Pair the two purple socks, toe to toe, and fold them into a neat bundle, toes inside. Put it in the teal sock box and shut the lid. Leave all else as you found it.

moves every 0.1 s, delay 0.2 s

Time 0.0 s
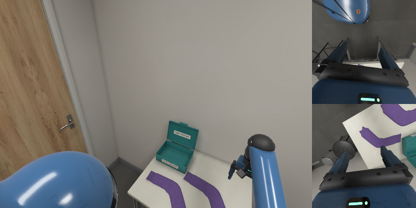C528 R594651344500600500429500570094e571618272 L488701299500600500429500570094e445652233 E545528

hold
E490507
E466525
E433549
E402572
E382586
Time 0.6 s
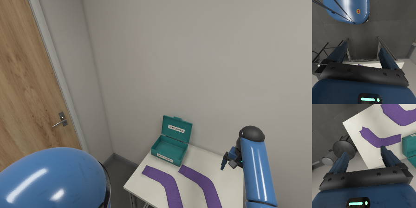C531 R585650352500600500423500564094e567617278 L482700299500600500423500564094e444651229 E540531

E378588
E393577
E423556
hold
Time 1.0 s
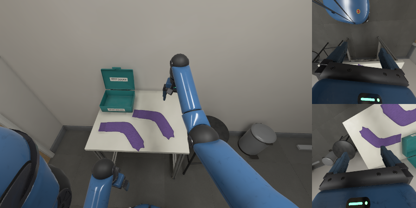C552 R515642380500600500402500521094e535608307 L450691285500600500402500521094e449642206 E512551

hold
hold
hold
hold
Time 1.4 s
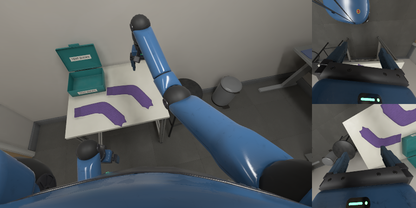C560 R484639382500600500400500501094e518605315 L440688276500600500400500501094e455640198 E500560

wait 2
B501501501
B504503503
B509507505
B514510508
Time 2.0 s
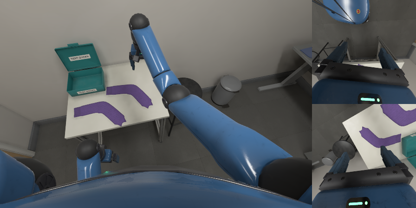C560 R484639383500600500400500500094e518605315 L440688276500600500400500500094e455639198 E500560

B519514512
B524518515
B528521516
B530522518
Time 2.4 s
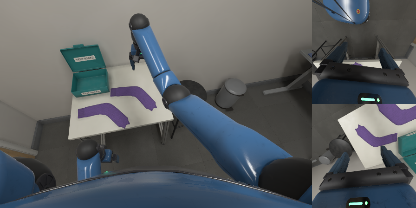C560 R484639383500600500400500500094e519606314 L439688276500600500400500500094e455639198 E500560

B532524520
B534526522
B536528523
B537528523
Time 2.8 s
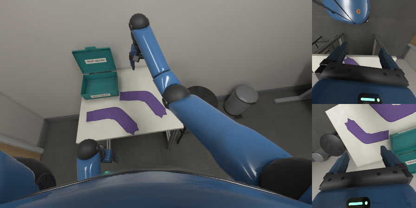C560 R484639382500600500400500500094e520605313 L440688276500600500400500500094e456639197 E500560

B537528522
B536527522
B534526521
B532524520
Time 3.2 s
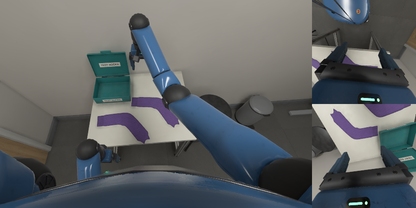C560 R484639382500600500400500500094e520605312 L440689276500600500400500500094e457639196 E500560

L501499498 B529522518
B525519516
B521516514
B518513511
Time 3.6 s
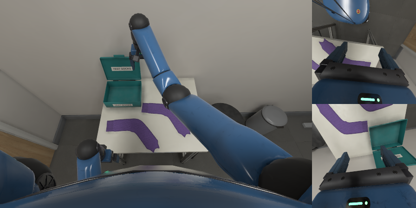C560 R484639382500600500400500500094e520605313 L440689276500600500400500500094e456639197 E500560

B513510508
B508506505
hold
hold
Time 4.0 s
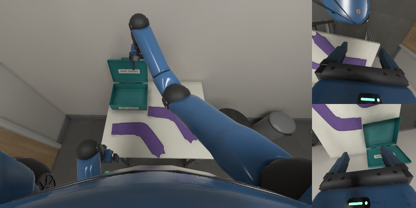C561 R484639382500600500400500500094e519605313 L440689276500600500400500500094e456639197 E500560

R503499497501500501500 L502499499
R506502495507502504500 L505499505
R509507492513504507492 L508500512500500500494
R518514484513508507500 L514500524500501500500
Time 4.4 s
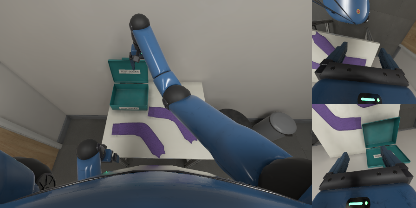C560 R484639382499600502400499501094e518606315 L440688277500600500400500500094e455640199 E500560

R529519476510512506486 L522499535500502500489
R536522471507515505500 L528498540
R539524469504516505494 L530498543500501500492
R539525468502516504500 L531498544500502500500
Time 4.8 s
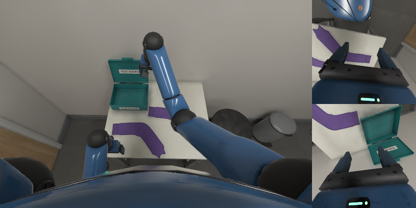C560 R494645374491597521402488514080e527626301 L448688288500600500400500502083e446645207 E500560

R539525468500516503494 L530498544500502499495
R539525468498515502500 L529498544
R538525468497515501494 L529498544500501499495
R538524468496516501500 L530498545501502500500
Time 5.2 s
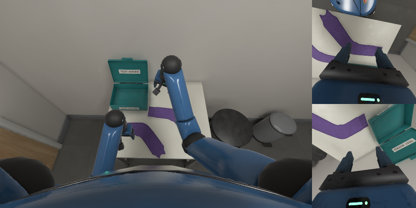C560 R511656360490596526409481536069e538641284 L461688308500600500400500504073e443651230 E500560

R538524468495516501494 L530498544501502500495
R538524468494516500500 L530498544500502500500
R538524468494516500494 L530498544500502499496
R538524469493515500500 L530498544501502499500
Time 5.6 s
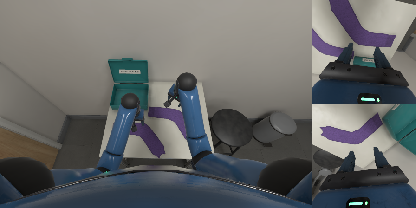C560 R528667346494597522420483558057e547649268 L474687327499600500400499506063e449652252 E500560

R538524469493515499494 L529498544501501500495
R538524468493516499500 L529498544501501500500
R537523468493516500496 L529498544501502499496
R533521471494514500500 L526498540
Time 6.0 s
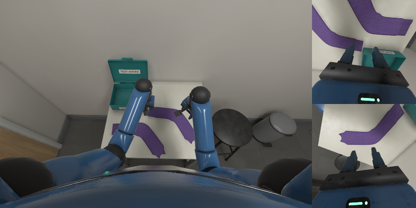C560 R544677332499599513436489576045e553652254 L488686347499600500400499509054e457647273 E500560

R528518476496512500500 L522499533501501500500
R518511485498507499500 L514499520
hold
hold
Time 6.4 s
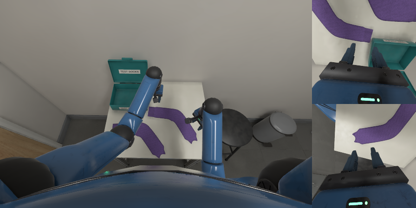C560 R558686320499600505453495588041e554652242 L498686363499600500401499511050e466638289 E500560

R498499500500500500500
L499500500
hold
R501503500 L500503500
